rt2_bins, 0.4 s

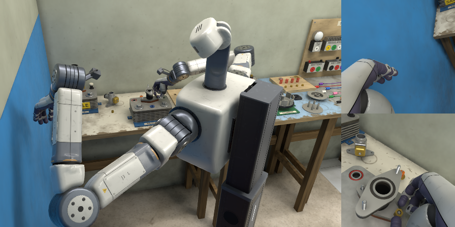R 516 -296 96, 15 30 -94, 90 -45 0, 8, tips 17 31 107, 18 63 107, 6 44 74, -10 40 66, -22 39 59. L 366 389 339, 0 0 -100, -100 4 0, 96, tips 15 12 123, 21 -106 124, 4 -106 125, -13 -107 122, -28 -104 102. Base. Camera -361 863 879, 48 -71 -52, -82 -58 3

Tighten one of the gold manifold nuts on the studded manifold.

0 128 128 128 128 128 156 234 128 128 128 128 128 128 128 128 128 128 128 128 128 128 128 128 128 128 128 128 128 0 128 128 128 128 128 128 128 128 128 128 128 128 128 128 128 128 128 128
